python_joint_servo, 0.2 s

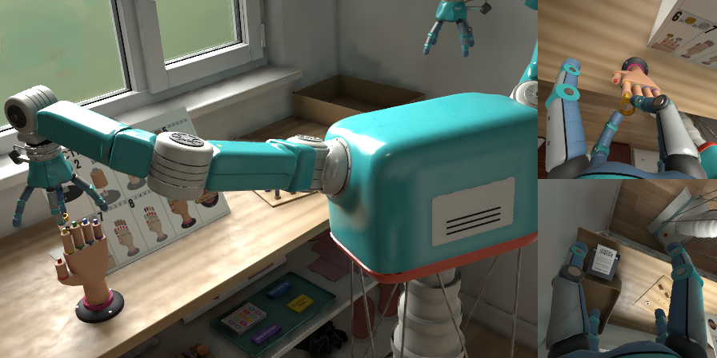R joints 130 78 -93 92 -57 105 131, 437 -324 328, 0 0 -100, 0 100 0, 126, tips 0 -73 123, 72 0 123, 0 72 123, -72 0 123. L joints 86 137 -81 74 -72 104 -48, 132 749 241, 0 -1 -100, 99 -12 1, 19, tips 0 15 123, 80 0 120, 0 -17 123, -79 0 120. Torso joints 298. Base. Camera -936 692 797, 84 -28 -46, -35 -93 -7
right.servo_j([2.264, 1.362, -1.627, 1.601, -0.998, 1.832, 2.293])
right.gripper.move(0.126)
right.move_thumb(0.000, -0.073, 0.123)
right.move_index(0.072, 0.000, 0.123)
right.move_middle(0.000, 0.072, 0.123)
right.move_ring(-0.072, 0.000, 0.123)
left.servo_j([1.498, 2.397, -1.416, 1.298, -1.261, 1.808, -0.846])
left.gripper.move(0.019)
left.move_thumb(0.000, 0.015, 0.123)
left.move_index(0.080, 0.000, 0.120)
left.move_middle(0.000, -0.017, 0.123)
left.move_ring(-0.079, 0.000, 0.120)
torso.move(0.298)
base.move(0.000, 0.000, 0.000)

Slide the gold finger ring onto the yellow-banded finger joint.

right.servo_j([2.261, 1.362, -1.628, 1.602, -0.999, 1.830, 2.293])
left.servo_j([1.507, 2.406, -1.453, 1.322, -1.258, 1.773, -0.839])
left.gripper.move(0.004)
left.move_thumb(0.000, 0.010, 0.120)
left.move_middle(0.000, -0.009, 0.119)
left.move_ring(-0.080, 0.000, 0.120)
